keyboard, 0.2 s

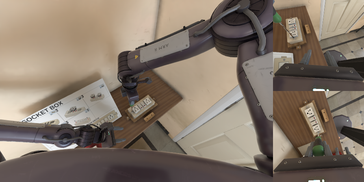R -28 564 312, 0 100 0, 33 0 -95, 29. L -78 664 155, 63 74 21, 27 4 -96, 49. Base. Head 4 57. Camera 775, 0 84 55, 100 0 0

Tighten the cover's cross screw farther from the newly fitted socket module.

R> f1 s1 q23 x29
